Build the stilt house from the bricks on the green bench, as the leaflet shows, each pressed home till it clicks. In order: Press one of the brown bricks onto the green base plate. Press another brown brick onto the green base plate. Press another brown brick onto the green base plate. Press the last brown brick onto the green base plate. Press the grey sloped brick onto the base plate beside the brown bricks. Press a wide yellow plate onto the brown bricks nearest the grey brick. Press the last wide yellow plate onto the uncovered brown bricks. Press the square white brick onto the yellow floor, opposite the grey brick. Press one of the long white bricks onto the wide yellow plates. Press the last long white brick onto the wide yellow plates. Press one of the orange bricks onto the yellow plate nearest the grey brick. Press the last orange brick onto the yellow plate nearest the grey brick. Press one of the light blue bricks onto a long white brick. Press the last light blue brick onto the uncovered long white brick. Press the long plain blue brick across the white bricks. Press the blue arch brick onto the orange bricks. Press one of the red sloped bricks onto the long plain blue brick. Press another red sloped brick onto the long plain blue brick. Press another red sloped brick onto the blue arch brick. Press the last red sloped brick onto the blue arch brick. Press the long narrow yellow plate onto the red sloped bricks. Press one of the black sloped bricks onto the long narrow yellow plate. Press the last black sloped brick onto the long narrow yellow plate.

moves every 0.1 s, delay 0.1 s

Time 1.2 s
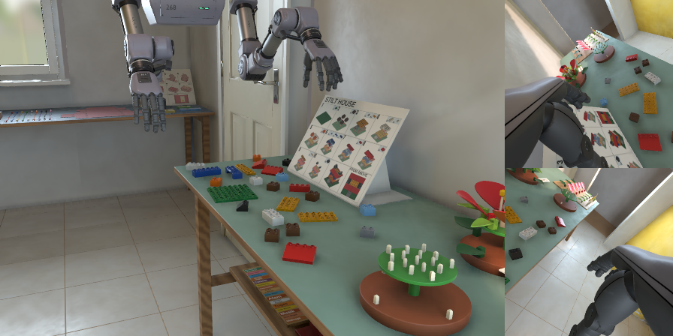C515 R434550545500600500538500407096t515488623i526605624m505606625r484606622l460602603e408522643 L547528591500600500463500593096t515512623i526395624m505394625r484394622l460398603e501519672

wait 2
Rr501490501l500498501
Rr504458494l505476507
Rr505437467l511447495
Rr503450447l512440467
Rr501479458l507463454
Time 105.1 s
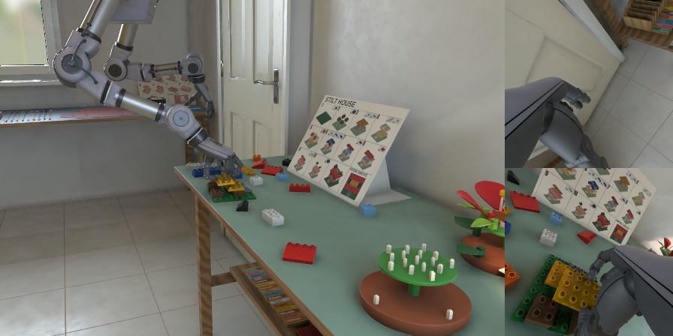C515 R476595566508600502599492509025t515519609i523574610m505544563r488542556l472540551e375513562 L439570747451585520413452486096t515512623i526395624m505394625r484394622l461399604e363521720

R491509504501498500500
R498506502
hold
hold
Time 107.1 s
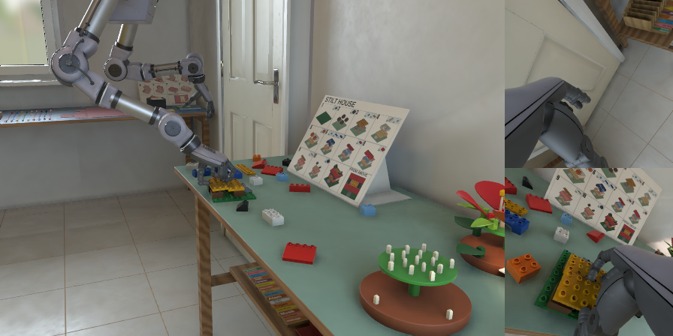C515 R474600568509599506599491510025t515519608i523575610m505544563r488542556l472540551e375514564 L439570746451585520413452487096t515512623i526395624m505394625r484394622l461399604e363521720

R500500500t500499500i500501500r500499500
Rr500499500
Rt500498500i500502500
Ri500502500
Rt500497501i500503501
Rm500500501
hold
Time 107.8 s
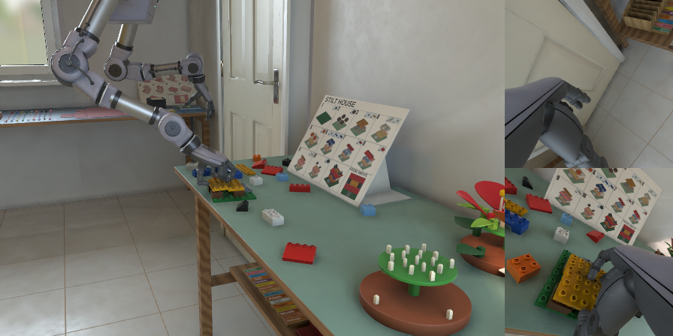C515 R474600568509599506599490510030t515516609i524577611m505544563r488542556l472540551e375514564 L439570746451585520413452487096t515512623i526395624m505394625r484394622l461399604e363521720

R500499500i500502500
R499492500i500502500
R497486499499500501500m500499501r500500502l500499502
R492486496498500502500i500499500m500499505r500499505l501498505
R488490494498500504500m500499507r500499506l501497506
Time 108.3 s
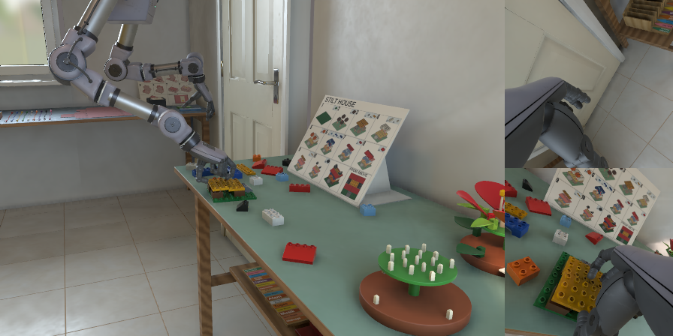C515 R473596567508600505599491511031t515515609i524579611m505544564r488542557l472540552e373511561 L439570746451585520413452486096t515512623i526395624m505394625r484394622l461399604e363521720

R484497493497500505500m500500506r500499506l500499505
R483502493496500505500m500500505r500499505l500500504
R486507495497500504500l500500502
R493511497m500500502r500500502
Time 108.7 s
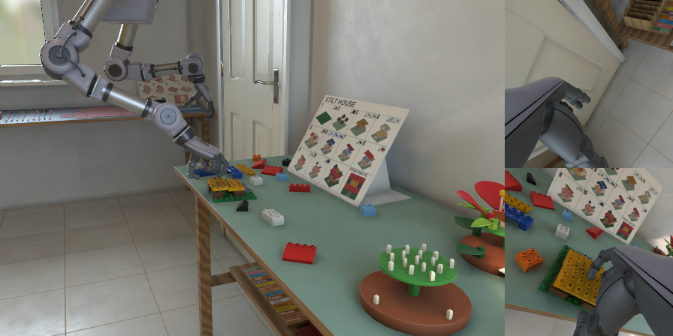C515 R466595564501600501599499511030t515515609i524578611m505543572r489540564l473538558e370508559 L439570747451585520413452486096t515512623i526395624m505394625r484394622l461399604e363521720

R498511499m500500501r500500501l500500501
R500510500
R499510501
R498511501
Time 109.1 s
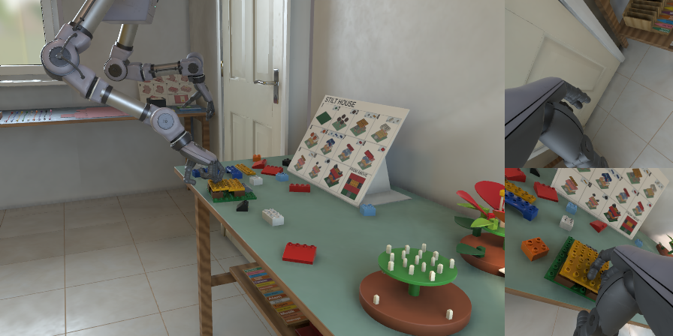C515 R465599564501600500599499511030t515515609i524577610m505543574r489540566l473538560e371510561 L439570746451585520413452486096t515512623i526395624m505394625r484394622l461399604e363521720

R496514501i500502501
R494516501499500502500
R494517501i500504504
R493517501i500505506
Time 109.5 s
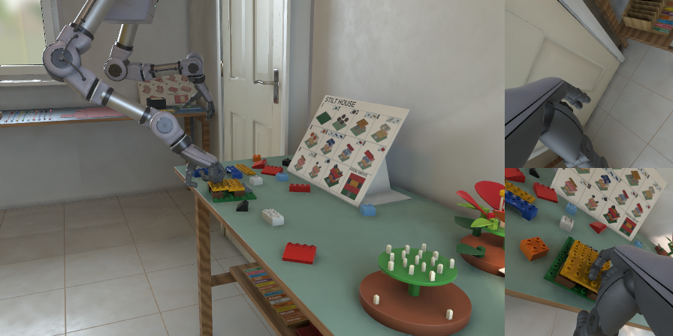C515 R465600564504600501599496511029t515515609i524575606m505543574r489540566l473538560e371511563 L439570746451585520413452487096t515512623i526395624m505394625r484394622l461399604e363521720

Ri500506507
R493515501i500507508
R494510500i500508509
R495505500i501509509
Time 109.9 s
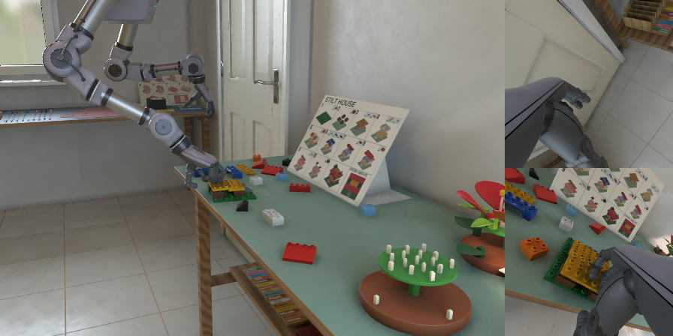C515 R465600564506600501599494511029t515515609i524575607m505543574r489540566l473538560e371510562 L439570746451585520413452487096t515512623i526395624m505394625r484394622l461399604e363521720

R496498500498500506500i501509508
R498492500i501509507
R500494500i501508505
Ri500504501
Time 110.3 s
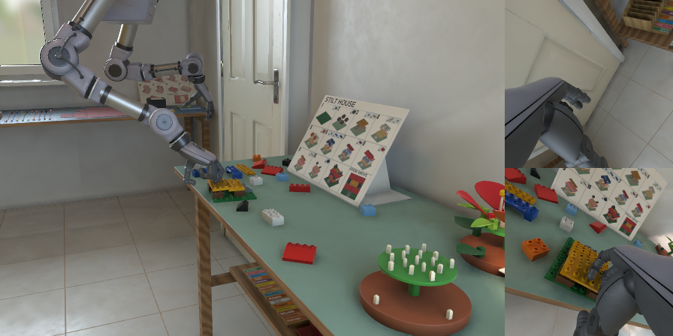C515 R464598564501600500599499511033t515515609i524582615m505543574r489540566l473538560e370509560 L438570746451585520413452486096t515512623i526395624m505394625r484394622l461399604e363521720

Ri500500499
Ri500498498
Ri500496497
R502504500i500496496
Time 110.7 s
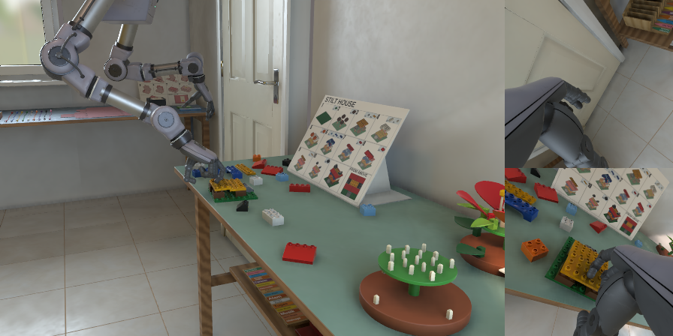C515 R465597564500600500599500511032t515515609i524581613m505543574r489540566l473538560e370509560 L439570747451585520413452486096t515512623i526395624m505394625r484394622l461399604e363521720

R503508501i500497497
R501507501
R498503500
R495502499
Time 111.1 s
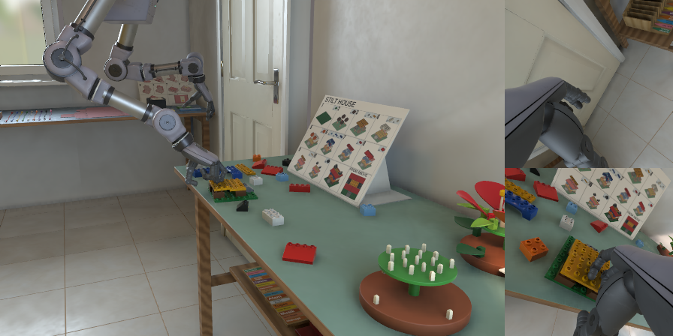C515 R465599564500600500599500511030t515515609i524578609m505543574r489540566l473538560e371510561 L439570746451585520413452487096t515512623i526395624m505394625r484394622l461399604e363521720

R494503499
R493506500
R494509500
R494512501
